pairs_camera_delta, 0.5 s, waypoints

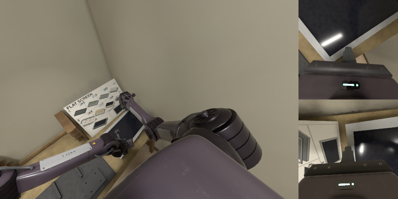R -207 87 902, -15 52 84, 79 57 -21, 0. L -147 312 685, 2 36 93, 94 -34 11, 0. Base. Head -43 47. Camera 781, 0 -68 -73

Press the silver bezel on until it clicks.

R: position x=-2 y=+1 z=+2 rotation rx=+0.3 ry=-0.3 rz=+0.3 grip=+1 | L: position x=-1 y=+5 z=+4 rotation rx=+0.1 ry=+0.1 rz=-0.1 grip=+1 | base forward=+0 left=+0 turn_left=+0.0 | head pan=+0.1 tilt=+0.0
